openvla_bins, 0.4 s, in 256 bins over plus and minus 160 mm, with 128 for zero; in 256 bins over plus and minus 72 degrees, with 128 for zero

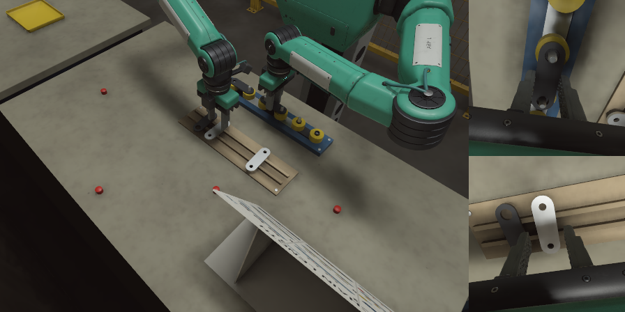R -46 -102 933, -3 60 80, 73 56 -39, 42. L 117 -161 984, -2 59 81, -66 60 -46, 29. Base. Camera 742, 2 -60 -80

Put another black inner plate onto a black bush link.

128 128 128 128 128 128 98 128 128 128 127 128 129 42 128 128 128
